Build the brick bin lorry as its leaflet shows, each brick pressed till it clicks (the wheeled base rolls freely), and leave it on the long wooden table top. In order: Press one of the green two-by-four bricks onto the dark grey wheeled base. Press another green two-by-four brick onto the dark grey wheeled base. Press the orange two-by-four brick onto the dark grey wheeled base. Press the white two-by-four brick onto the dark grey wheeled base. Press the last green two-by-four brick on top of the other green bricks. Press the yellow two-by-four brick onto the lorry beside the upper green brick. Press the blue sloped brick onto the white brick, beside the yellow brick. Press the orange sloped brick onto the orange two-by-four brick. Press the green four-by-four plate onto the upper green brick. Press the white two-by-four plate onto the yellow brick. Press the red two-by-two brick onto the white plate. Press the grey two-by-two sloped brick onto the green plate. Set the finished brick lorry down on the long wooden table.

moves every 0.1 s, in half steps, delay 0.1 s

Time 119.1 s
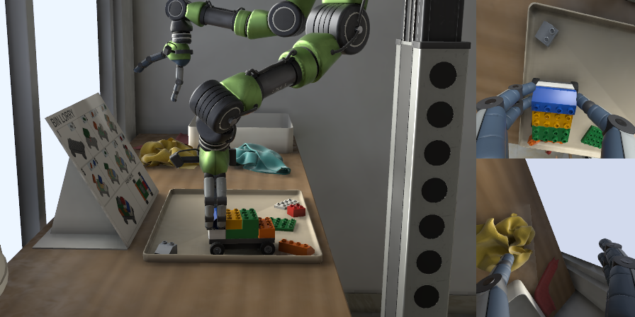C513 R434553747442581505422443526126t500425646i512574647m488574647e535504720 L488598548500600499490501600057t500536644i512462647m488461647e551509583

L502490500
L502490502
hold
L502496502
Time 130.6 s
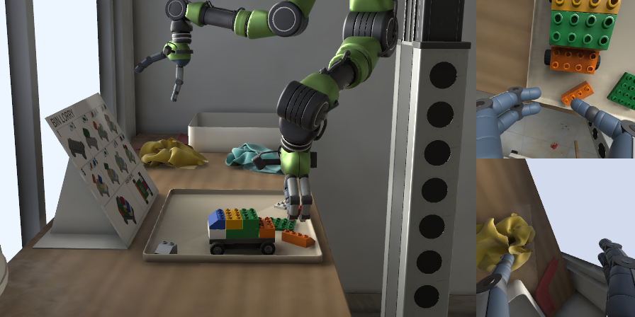C513 R434553747442581505422443526126t500425646i512574647m488574647e535504721 L528599547501600490490510599040t500529629i512472631m488472631e572511603

hold
hold
L502476500499500506500
L504454499496500513500
L504438501497500517500
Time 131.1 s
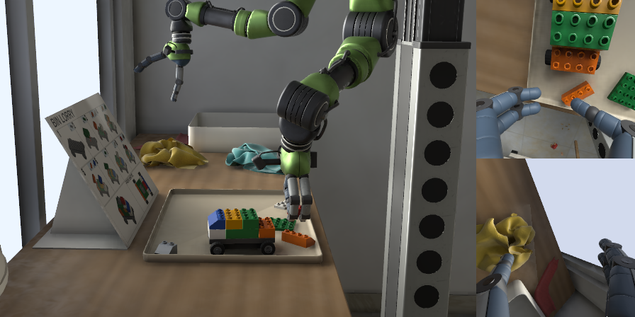C513 R434553747442581505422443526126t500425646i512574647m488574647e535504721 L527598547499599490489510599040t500529629i512472631m488472631e572511605

L504440501497502517500
L502456502498500513500
hold
hold
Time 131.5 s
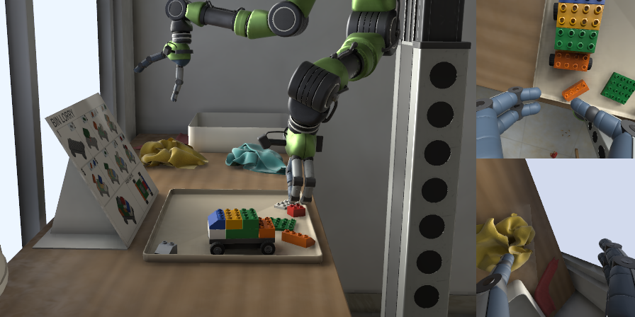C513 R434553747442581505422443526126t500425646i512574647m488574647e535504721 L528589547491599488489511599040t500529629i512472631m488472631e575510610

hold
hold
hold
B497502500
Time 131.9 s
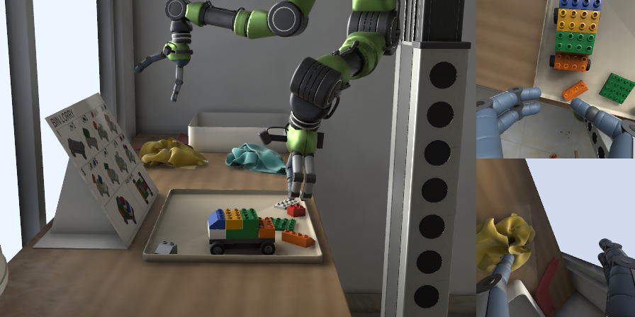C513 R434553747442581505422443526126t500425646i512574647m488574647e535504721 L527589547491599488488511599040t500529629i512472631m488472631e575510610

B489507501
B481511502
B481511502
L509500494
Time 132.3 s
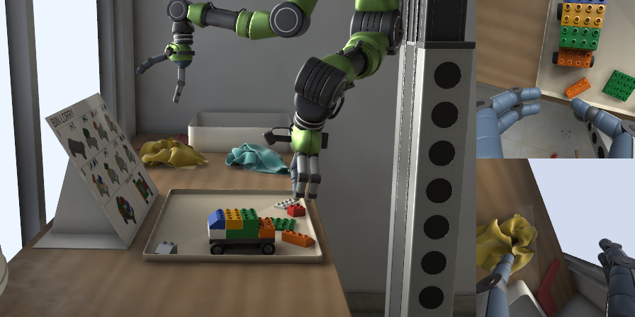C513 R438554744442581505422443526126t500425646i512574647m488574647e541504717 L532589544491599488488511599040t500529629i512472631m488472631e581510606

hold
hold
hold
hold
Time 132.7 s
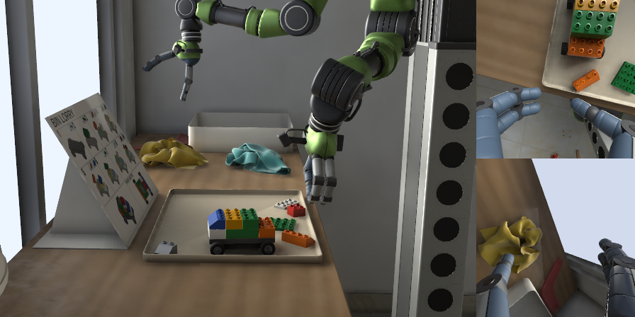C513 R441553742442581505422442526126t500425646i512574647m488574647e541504716 L535589542490599488488511599040t500529629i512472631m488472631e581510606

hold
hold
hold
hold
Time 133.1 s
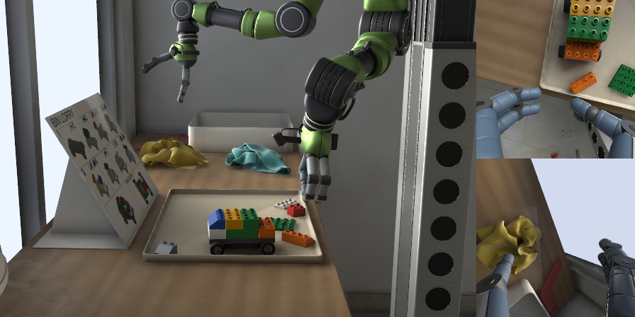C513 R441553743442581505422442526126t500425646i512574647m488574647e541504716 L535589543491599488488511599040t500529629i512472631m488472631e581510606

hold
hold
hold
hold
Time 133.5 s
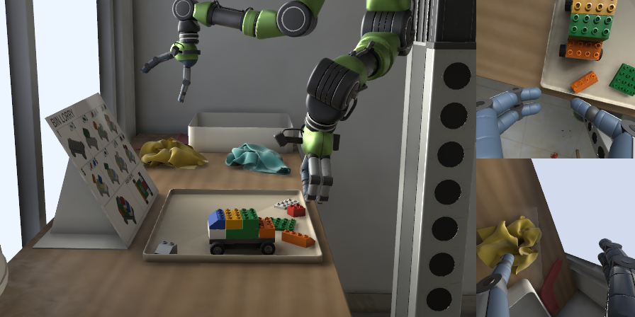C513 R440553742442581505422443526126t500425646i512574647m488574647e541504716 L534589543491599488488511599040t500529629i512472631m488472631e581510606

hold
Lt500503503i500497503m500497503
R502498500 Lt500515513i500485512m500485512
Lt500532516i500468516m500468516
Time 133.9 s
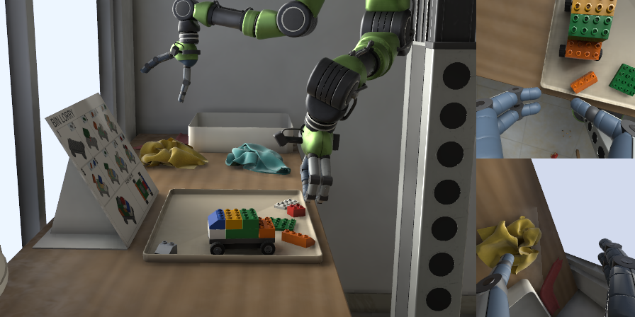C513 R441553742442581505422442526126t500425646i512574647m488574647e541504716 L535589543491599488488511599043t500531631i512471633m488470633e581510606

Lt500536513i500461512m500461512
Lt500530504i500473505m500473505
Lt500516500i500487500m500487500
Lt500508499i500494499m500494499
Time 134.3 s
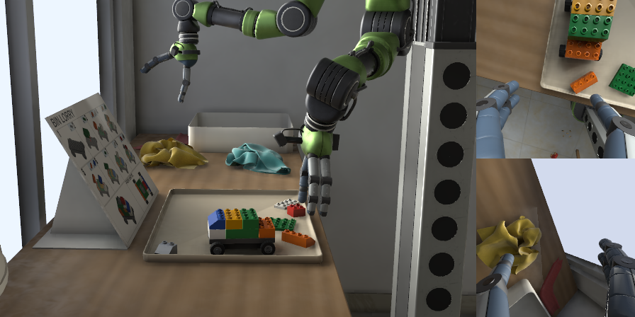C513 R440553743442581505422443526126t500425646i512574647m488574647e541504716 L534589543491599488488511599123t500570646i512431647m488431647e581510606

hold
Lt500499500i500501500m500501500
L501502504500514498500t500489500i500511500m500511500
L499504508497534496500t500488500i500512500m500512500
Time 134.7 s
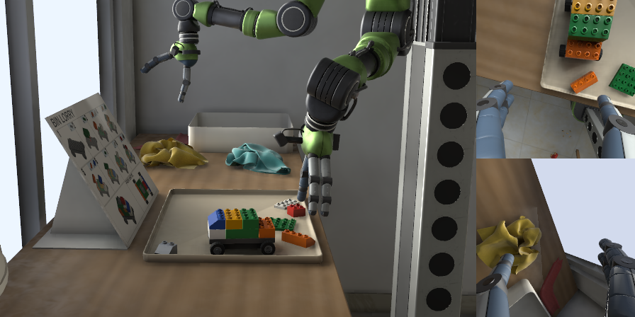C513 R440553742442581505422443526126t500425646i512574647m488574647e541504716 L534589543491599488489511599123t500572646i512431647m488431647e581510606

L498506513495556493500t500490499i500511499m500510499
L497508515492574491500t500490499i500510499m500510499
L497510519492586489500t500489500i500511500m500511500
L498510521492594489500t500488500i500505500m500511500
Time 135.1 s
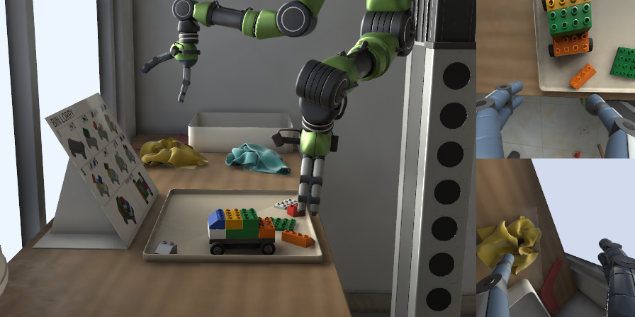C513 R440553742442581505422443526126t500425646i512574647m488574647e541504716 L534590545491599488524514596094t500557646i512446646m488446646e582511604

L498510523494598489500t500495500i500506500m500506500
L496510523494600487500t500496500i500505500m500504500
L496510523496600487500t500495500m500504500
L496510521497600484500t500499500i500501500m500501500
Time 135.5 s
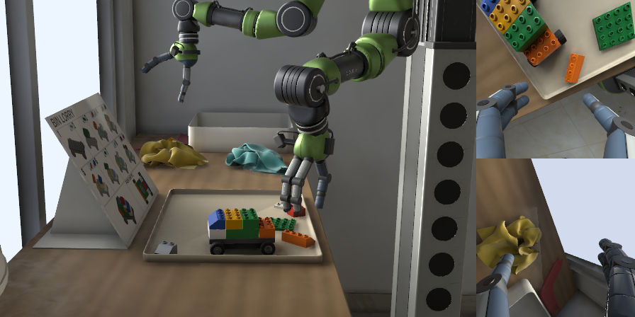C513 R440553742442581505422443526126t500425646i512574647m488574647e541504716 L533592549491599489571514569080t500550646i512452646m488453647e583511603

L496510521501600484500t500494500i500506500m500505500
L496512521501600486500t500499500i500501500m500499500
L496512521503600485500t500500499m500499500
L498512523504600487500t500502500i500498500
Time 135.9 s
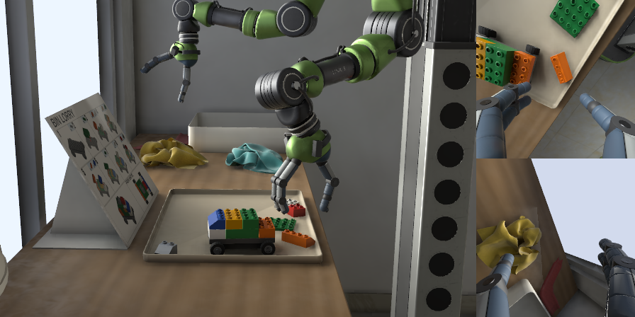C513 R440553742442581505422443526126t500425646i512574647m488574647e541504716 L532594552494600494597507522076t500547646i512454647m488454647e584511601

L498510523504600489500
L498510523503600491500
L496512521503598493500
L498514521503596493500
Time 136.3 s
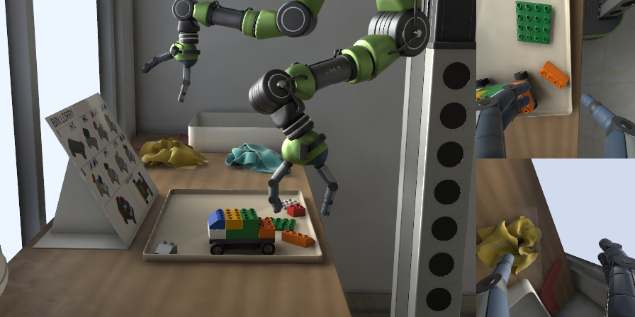C513 R440553742442581505422443526126t500425646i512574647m488574647e541504716 L531595556498600498595502469078t500548646i512453646m488453647e588510601

L499522518503582495500
L499528514501564496500
L499526508502540498500
L501518504500522500500
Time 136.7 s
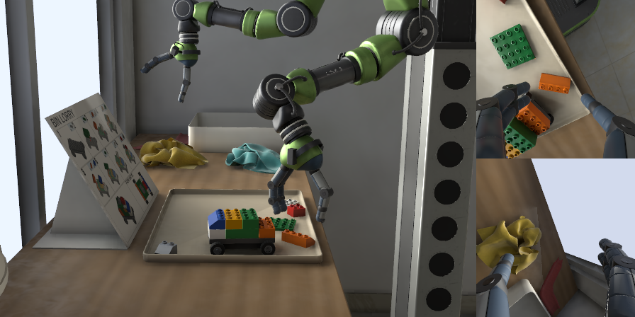C513 R440553743442581505422443526126t500425646i512574647m488574647e541504716 L531599558500600500576500435078t500548646i512453646m488453647e591510601

hold
hold
hold
hold
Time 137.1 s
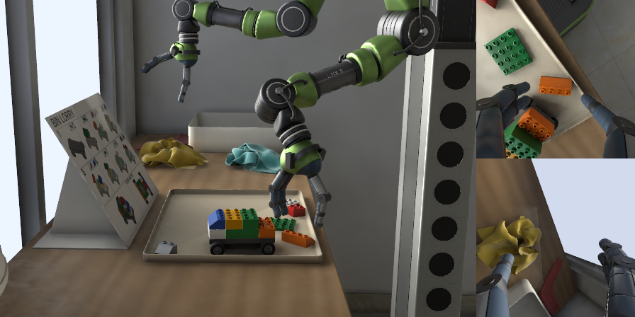C513 R440553743442581505422443526126t500425646i512574647m488574647e541504716 L531600558500600500573500432078t500548646i512453646m488453647e591510601

L500516502
L498532502
L498540502
L498536502
L497524505
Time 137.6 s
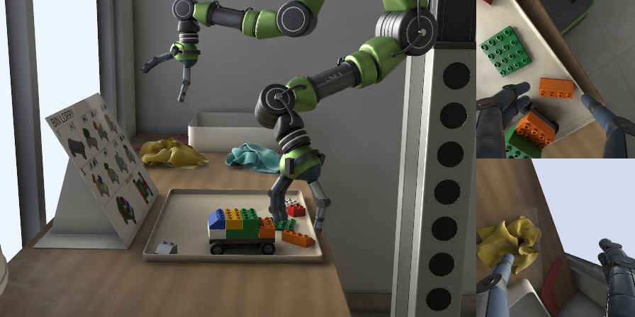C513 R440553743442581505422443526126t500425646i512574647m488574647e541504716 L531605559500600500573500432078t500548646i512453646m488453647e589510600

L493514507
L490506510
L488502512
L486500513
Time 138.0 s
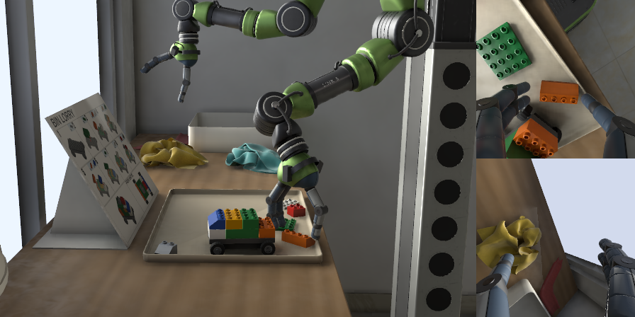C513 R440553742442581505422443526126t500425646i512574647m488574647e541504716 L529607560500600500573500432078t500548646i512453646m488453647e588510599

L486500513
L486500515
L488500512
L492498510
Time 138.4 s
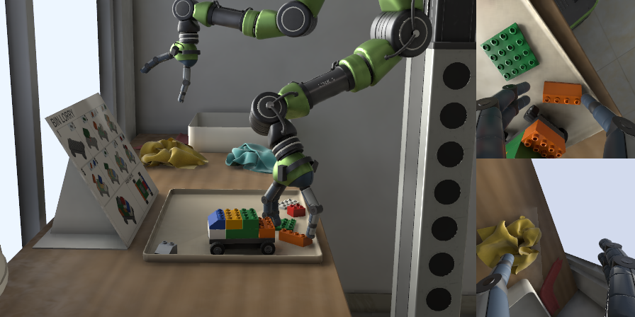C513 R440553742442581505422443526126t500425646i512574647m488574647e541504716 L527608562500600500573500432078t500548646i512453646m488453647e586511598

hold
hold
L500500500
hold
hold
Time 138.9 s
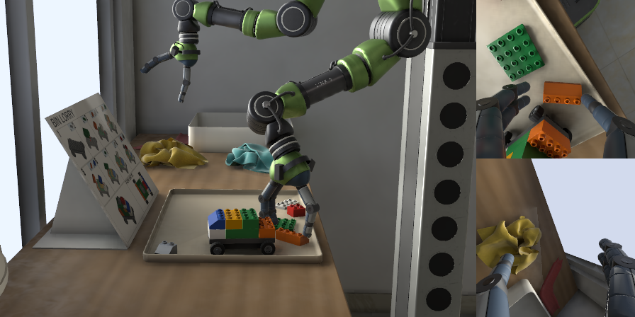C513 R440553743442581505422443526126t500425646i512574647m488574647e541504716 L526607563500600500573500432078t500548646i512453646m488453647e586511597

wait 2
L505500495500498500500
L508504490
L510508490
L507514495
